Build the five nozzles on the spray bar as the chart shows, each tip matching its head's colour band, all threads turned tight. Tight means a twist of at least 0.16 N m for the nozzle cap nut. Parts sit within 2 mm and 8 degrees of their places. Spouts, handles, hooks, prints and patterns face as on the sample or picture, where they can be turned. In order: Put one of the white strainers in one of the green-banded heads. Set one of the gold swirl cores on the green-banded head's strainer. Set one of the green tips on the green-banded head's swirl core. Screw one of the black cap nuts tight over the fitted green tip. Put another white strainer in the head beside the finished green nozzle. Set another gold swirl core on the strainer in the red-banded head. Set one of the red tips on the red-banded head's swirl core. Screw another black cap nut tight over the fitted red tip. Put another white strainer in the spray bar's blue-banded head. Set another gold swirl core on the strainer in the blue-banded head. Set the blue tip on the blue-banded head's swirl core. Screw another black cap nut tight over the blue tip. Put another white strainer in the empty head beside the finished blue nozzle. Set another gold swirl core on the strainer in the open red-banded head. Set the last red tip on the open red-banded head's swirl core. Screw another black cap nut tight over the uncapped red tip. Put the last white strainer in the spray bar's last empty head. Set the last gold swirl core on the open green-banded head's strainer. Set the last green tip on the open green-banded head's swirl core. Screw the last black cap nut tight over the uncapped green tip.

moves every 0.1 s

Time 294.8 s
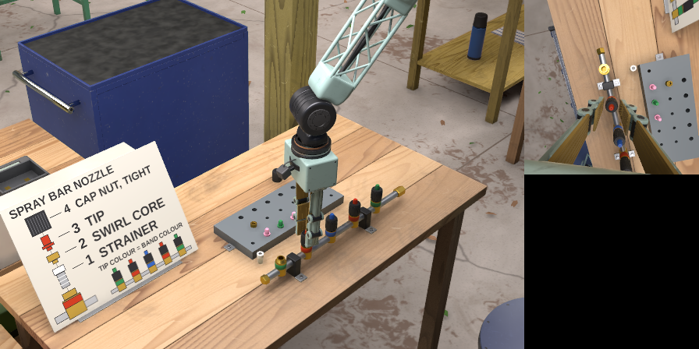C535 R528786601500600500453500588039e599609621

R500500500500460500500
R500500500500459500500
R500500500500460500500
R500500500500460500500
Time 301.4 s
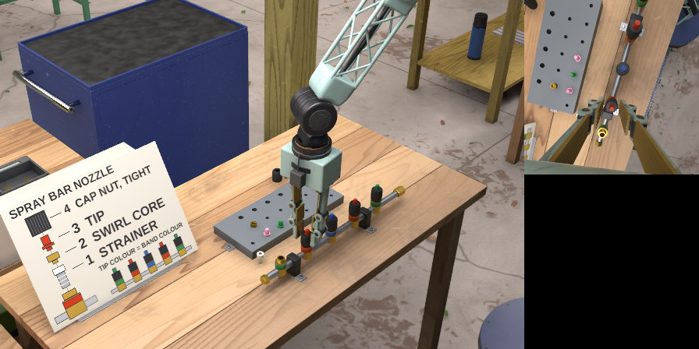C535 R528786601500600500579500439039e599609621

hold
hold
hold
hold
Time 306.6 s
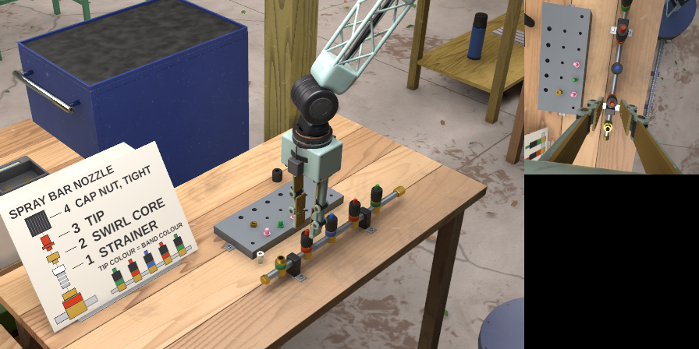C535 R527777601499600500573501432042e602604622

R480479501500469499500
R468495502500463499500
R462511503500461499500
R464518503500461500500
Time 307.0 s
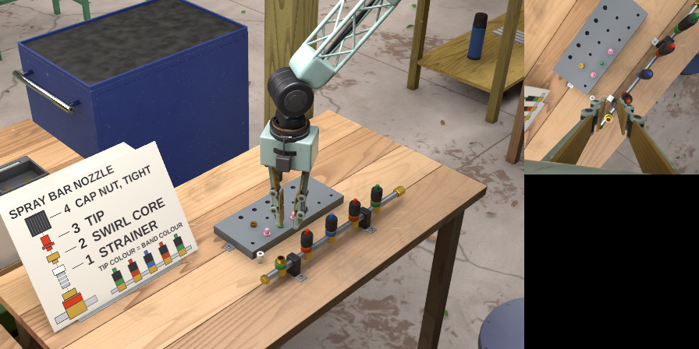C535 R515775602501600500598499479030e599609623

R467524503499461502500
R469529502499461502500
R473531502499460502500
R479532501500462502500
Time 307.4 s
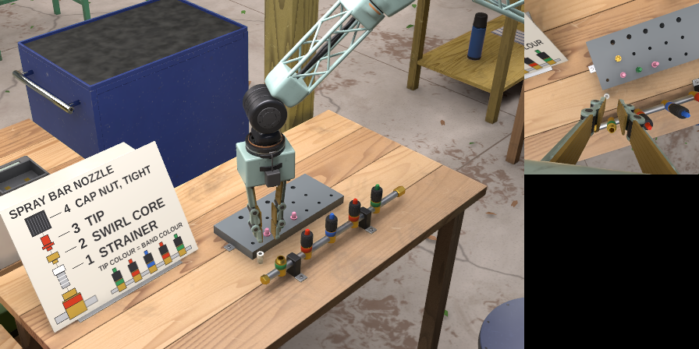C535 R502787602502600500593498537030e589624624

R486529501500466502500
R492521501500474502500
R497514501499484502500
R500507500499493502500
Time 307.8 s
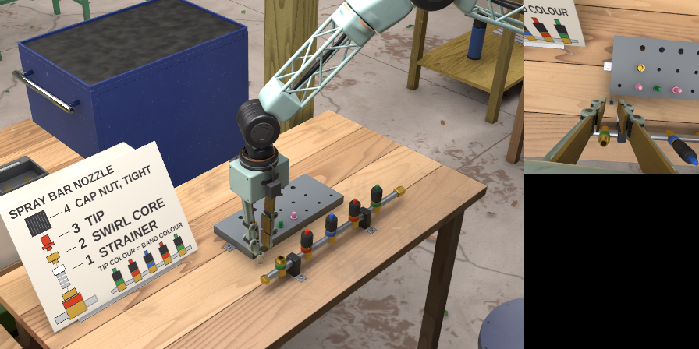C535 R500795602501600500575499566030e585633623

R500502500
R500500500500500501500
hold
R500502500
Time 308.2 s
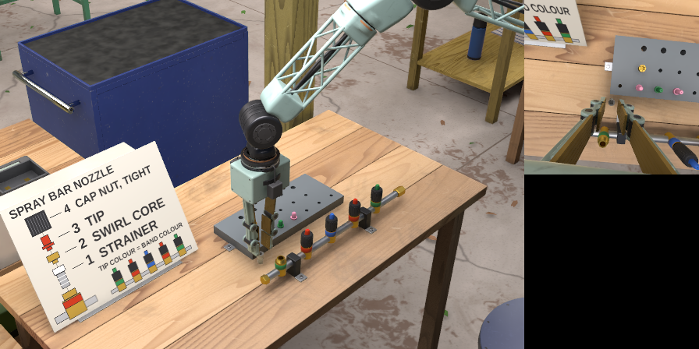C535 R500795602500600500575500566030e586633623

R500506500
R500510500
R500510500
R500507500
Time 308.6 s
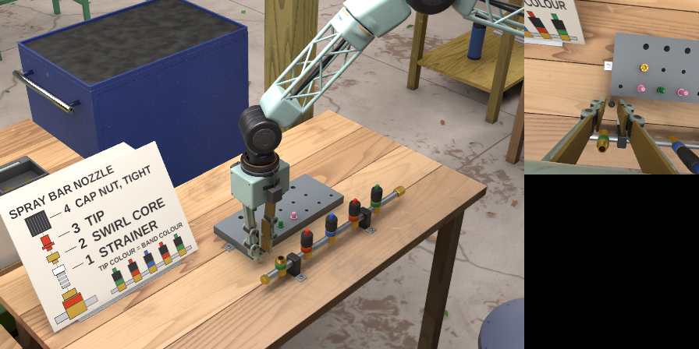C535 R500799602500600500575500566030e585635623

R500505500
R500504500
R500502500
R500501500500500500484
hold
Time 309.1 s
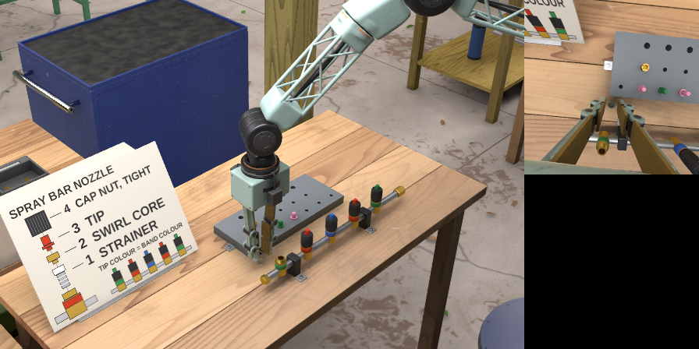C535 R499800602500600500575500566030e584636623

hold
hold
hold
hold
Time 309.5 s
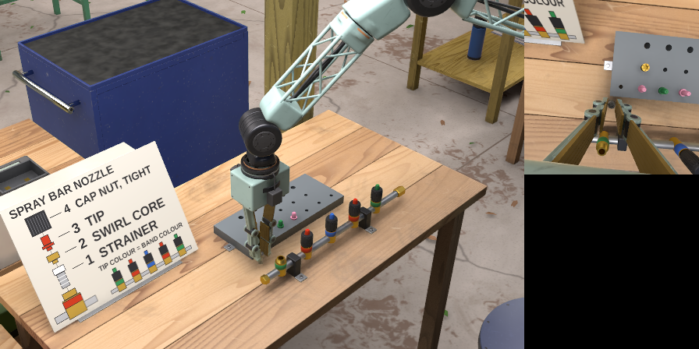C535 R499800602500600500575500566017e584636623

hold
hold
hold
R500500500500500500496
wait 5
R500493500
R500485500
R502474497
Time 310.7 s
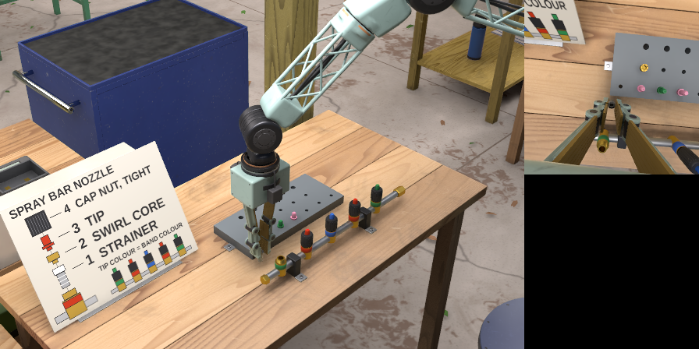C535 R500798602500600500575500566016e585634623

R504467494500499500500
R508465489
R511468485501498499500
R514474479
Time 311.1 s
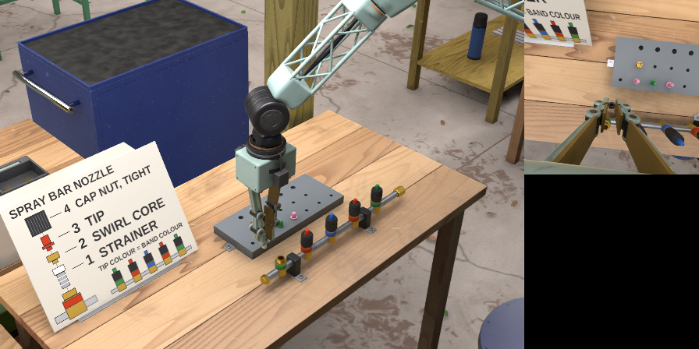C535 R503784598499600500574501568016e591623621

R516478476500498499500
R518486474
R517494475500499499500
R512502483
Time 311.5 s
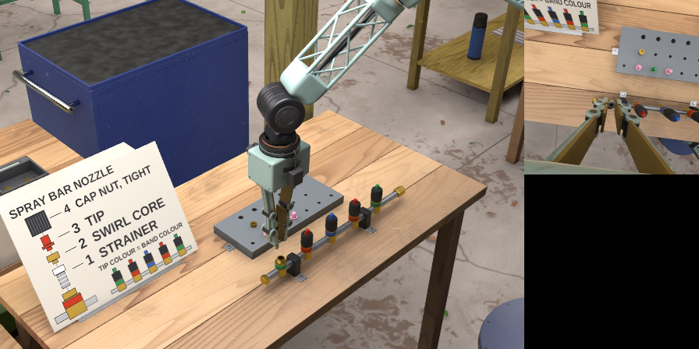C535 R510777588499600500572501569016e597616615

R507506490
R502505497499499499500
R500502499
hold
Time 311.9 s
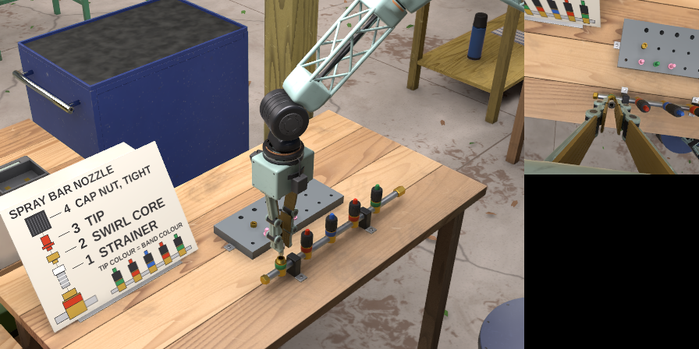C535 R512779585500600500572500570016e597617613

hold
R500503500
R500505500
R500506500
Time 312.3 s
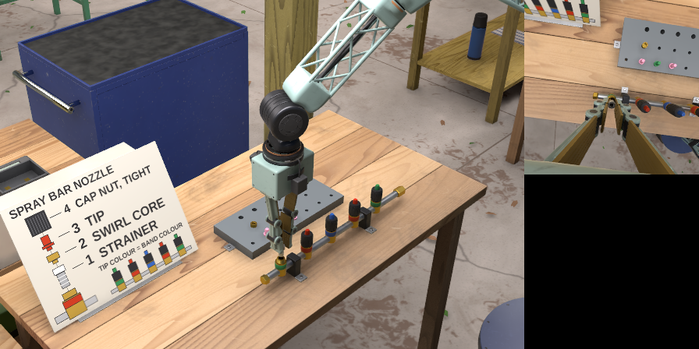C535 R512780585500600500572500570016e596618613

R500506500
R500508500
R500509500
R500510500
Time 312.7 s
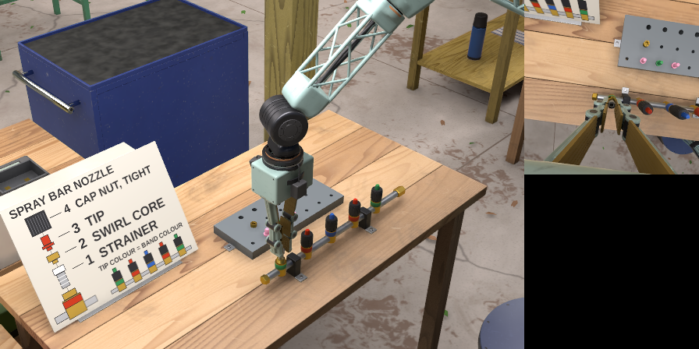C535 R512783585500600500572500570016e595620613

R500509500
R500509500
R500507500
R500504500
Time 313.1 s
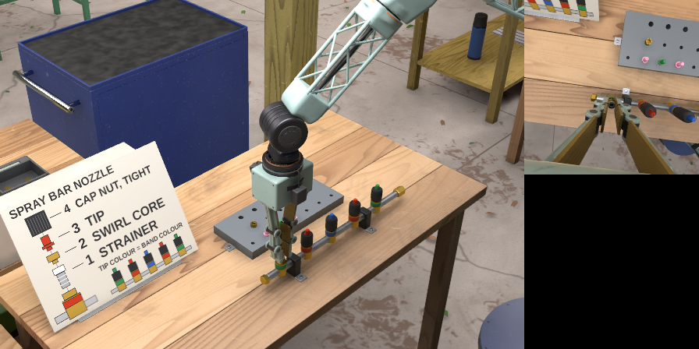C535 R512787585500600500572500570016e594622612

hold
hold
R500501500500500500513
hold
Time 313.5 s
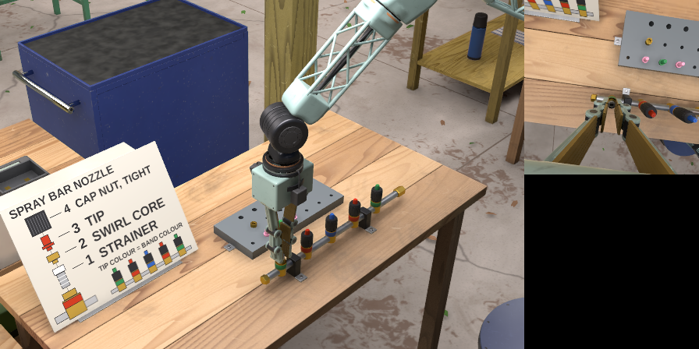C535 R512787585500600500572500570017e594622612

hold
hold
hold
hold
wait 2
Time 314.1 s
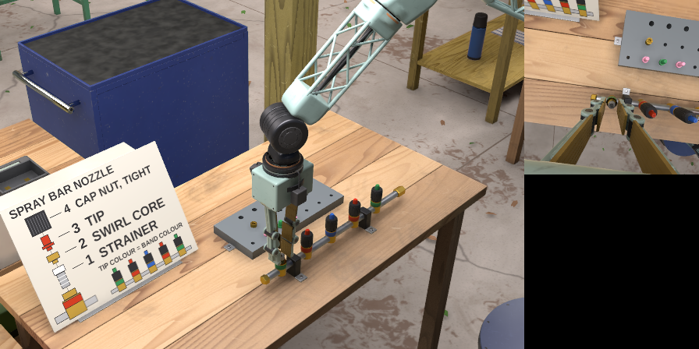C535 R512787585500600500572500570030e594622612

R500491502
R499483505
R494481517
R489488531
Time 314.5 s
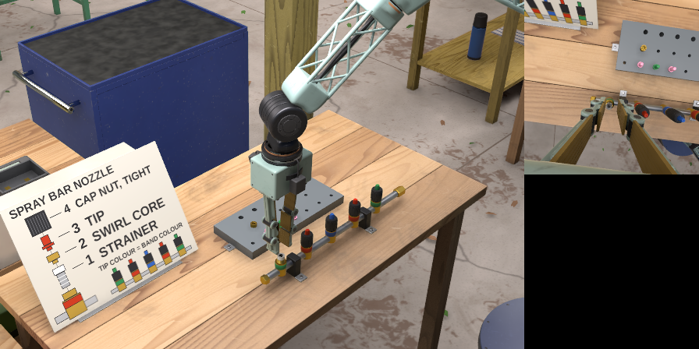C535 R510781590499600500572500570030e595619615

R485496544
R483502550
R482508552
R482512551
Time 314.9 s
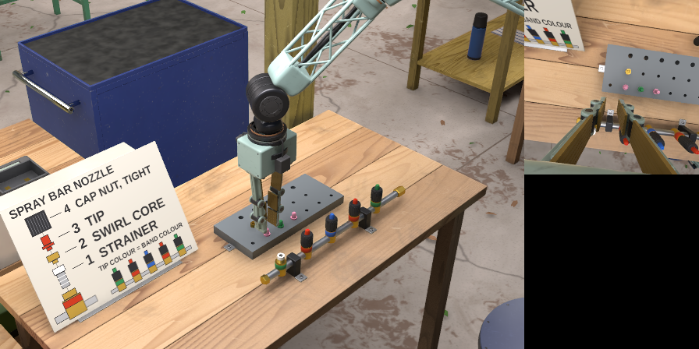C535 R503783611501600499572500570030e591620628

R482514549
R484517545
R488520536
R491519526
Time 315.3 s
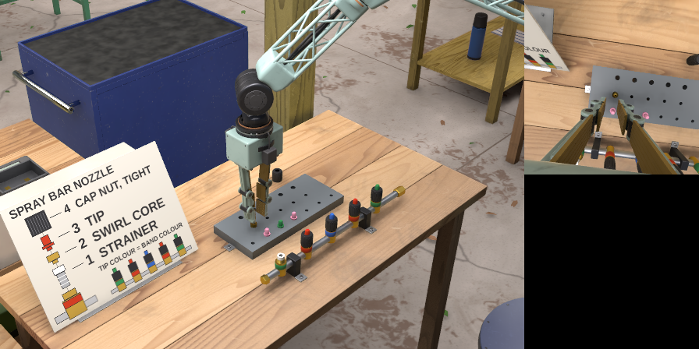C535 R496790629501600499572500570030e585628639

R495516516
R497512507
R499506502
hold
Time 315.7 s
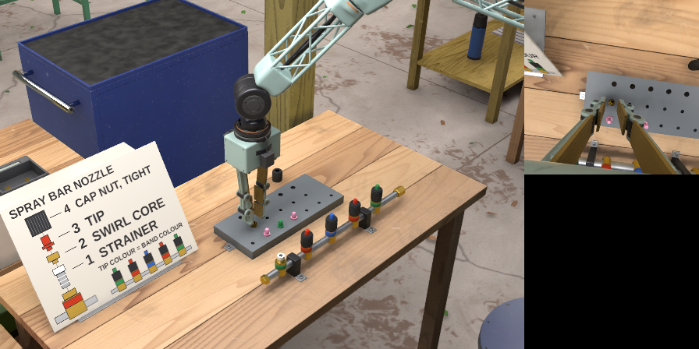C535 R495794632500600500572500570030e583632642

hold
hold
R500505499
R500510500
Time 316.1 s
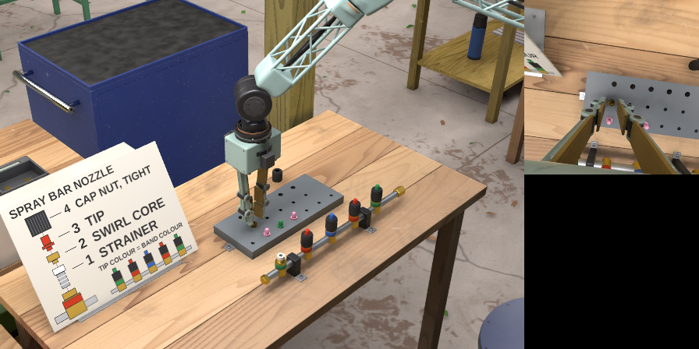C535 R495795632500600500572500570030e583632641

R500511500
R500508500
R500505500
R500504500
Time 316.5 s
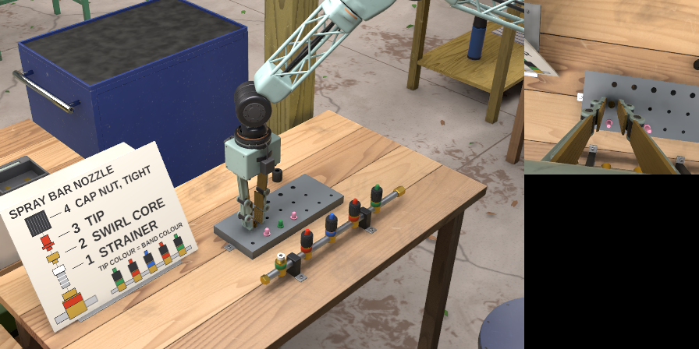C535 R495799632500600500572500570030e581635641

R500502500
hold
R500500500500500500484
hold
hold
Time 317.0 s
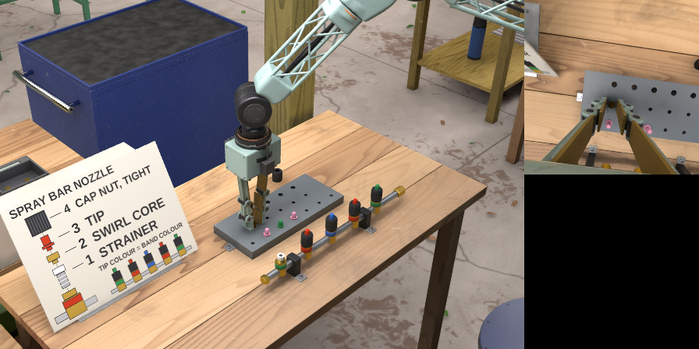C535 R495799632500600500572500570021e581635641

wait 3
R500500500500500500495
hold
hold
R500493500
R500485498
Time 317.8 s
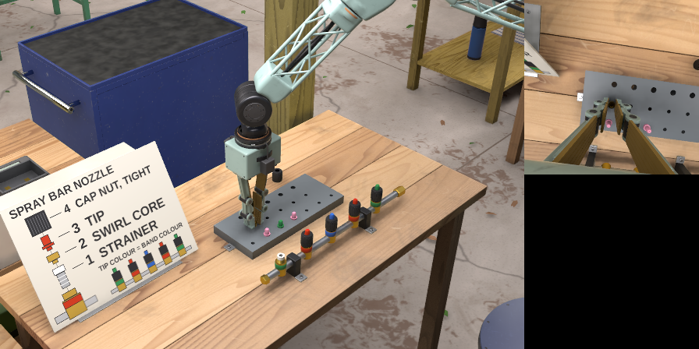C535 R495798632500600500572500570017e582634641

R502475493
R505471486
R510471475
R512473466
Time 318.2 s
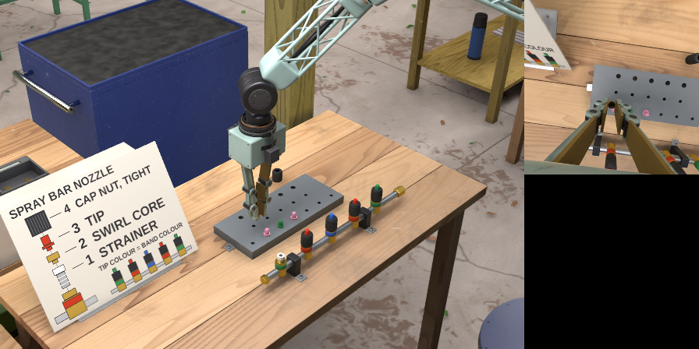C535 R498786624499600500572501570017e586625638

R513478461
R514481459
R515486458
R515489457
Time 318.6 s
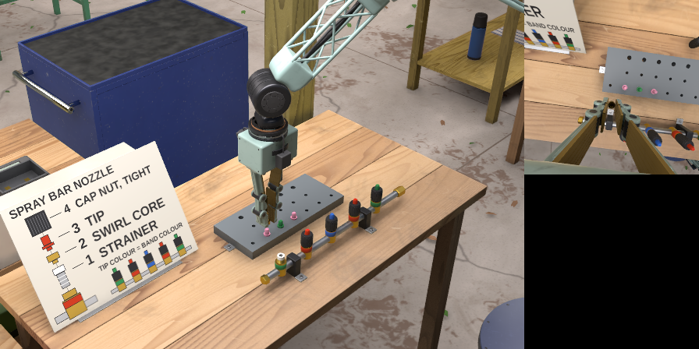C535 R504778606499600501572500570017e592618627

R515493456
R515497457
R513502462
R510506470
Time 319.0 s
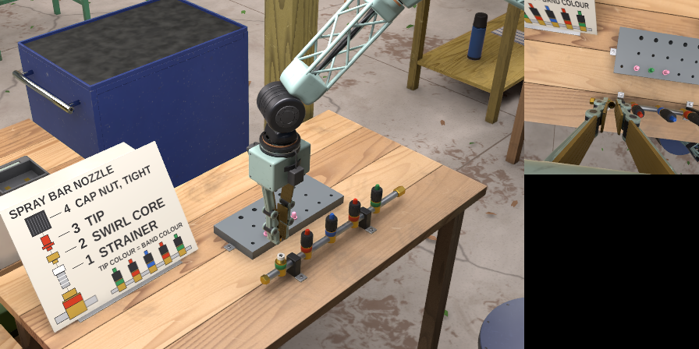C535 R511778589500600501572499570017e596616616

R506510481
R503510491
R501507497
hold
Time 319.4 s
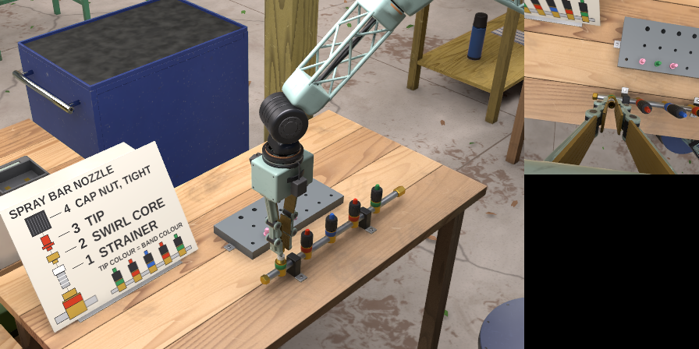C535 R512781585500600500572500570017e596618613

hold
hold
R500503500
R500505500
